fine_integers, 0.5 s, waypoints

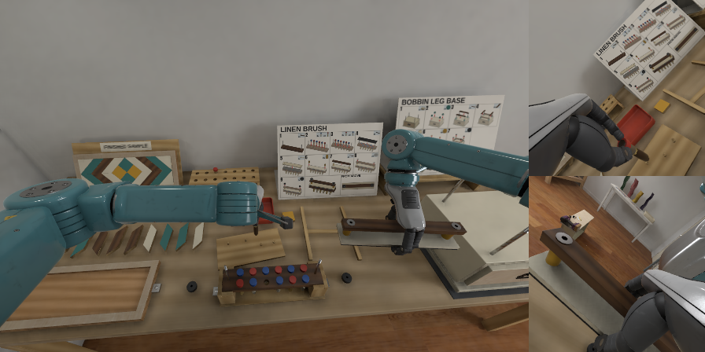R 431 -299 969, 0 -1 -100, -100 -1 0, 50, tips 16 14 124, 21 79 126, 5 80 125. L 466 45 972, 5 0 -100, -100 -1 -5, 6, tips 15 -32 124, 15 -61 125, 7 -45 62. Base. Camera 134 4 1424, 74 4 -67, 5 -100 0
43072,-29945,96944,22308,-22029,128,5033,1617,1413,12434,2127,7918,12556,456,7974,12523,46600,4547,97222,-22051,21916,-579,565,1503,-3229,12427,1547,-6071,12523,665,-4518,6242,0,0,0

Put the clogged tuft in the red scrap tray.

43060,-29904,97060,22305,-22026,136,3558,1820,3780,12045,2019,6470,12333,383,7284,12384,46584,4587,97231,-22053,21918,-588,0,1593,-4273,12145,1648,-5157,12246,662,-4520,6232,460,997,-284
